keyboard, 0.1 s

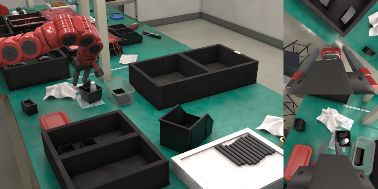R -255 561 1216, -33 84 44, 81 1 59, 29. L -662 513 1379, 0 100 0, 95 0 -32, 80. Camera 675, -2 46 89, 100 3 0

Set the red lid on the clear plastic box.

R> a12 s7 q8 L> a1 w1
